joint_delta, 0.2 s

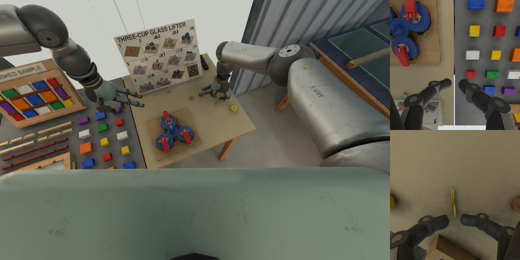R joints 80 6 -120 42 -60 15 67, 651 -139 16, 0 0 -100, 41 91 0, 15, tips 0 -18 129, 23 103 129, 0 15 130, -23 101 131. L joints 114 59 -120 120 -76 6 76, 446 312 222, 0 0 -100, -30 95 0, 10, tips 0 15 145, 23 -102 129, 0 -13 146, -23 -102 129. Torso joints 876. Base. Camera 117 1 720, 42 -1 -91, -1 -100 0

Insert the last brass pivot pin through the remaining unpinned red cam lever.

R493494497488504502497501t500500500i500500500m500500500r500502499 L500500500500500500500501t500500499i500499500m500500500r500500500
